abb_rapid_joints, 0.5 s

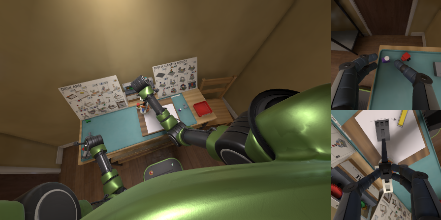R joints -23 22 97 -30 -92 -137, 594 -65 216, -2 0 -100, -87 49 1, 20, tips 0 -19 145, 12 18 146, -12 18 146. L joints 17 -11 103 -30 -54 155, 399 469 68, -20 68 -71, 97 7 -22, 36, tips 0 27 146, 12 -26 147, -12 -26 147. Torso joints 761. Base. Camera 96 -21 890, 47 -17 -87, -33 -94 0
T_ROB_R: MoveAbsJ [-22.7,21.7,97.2,-30.2,-92.2,-136.6], vmax, fine, tool0;
T_ROB_R: g_MoveTo 20.5;
T_ROB_R: Set_thumb [0.0,-19.1,145.0];
T_ROB_R: Set_index [11.5,18.4,146.3];
T_ROB_R: Set_middle [-11.5,18.5,145.9];
T_ROB_L: MoveAbsJ [17.2,-11.2,103.2,-29.6,-53.7,155.4], vmax, fine, tool0;
T_ROB_L: g_MoveTo 35.9;
T_ROB_L: Set_thumb [0.0,26.9,145.9];
T_ROB_L: Set_index [11.5,-26.1,146.6];
T_ROB_L: Set_middle [-11.5,-26.2,147.0];
Set_torso [761.0];
Set_base [0.0,0.0,0.0];

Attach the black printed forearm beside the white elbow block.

T_ROB_R: MoveAbsJ [-22.3,23.3,99.5,-30.4,-95.6,-138.4], vmax, fine, tool0;
T_ROB_R: g_MoveTo 30.8;
T_ROB_R: Set_thumb [0.0,-23.8,145.1];
T_ROB_R: Set_index [11.5,23.2,146.6];
T_ROB_R: Set_middle [-11.5,23.3,146.2];
T_ROB_L: MoveAbsJ [18.0,-11.2,102.1,-29.5,-52.5,155.3], vmax, fine, tool0;
T_ROB_L: g_MoveTo 35.8;
T_ROB_L: Set_thumb [0.0,26.9,145.8];
T_ROB_L: Set_index [11.5,-25.5,146.5];
T_ROB_L: Set_middle [-11.5,-25.5,147.0];
Set_base [-0.1,-0.1,0.0];
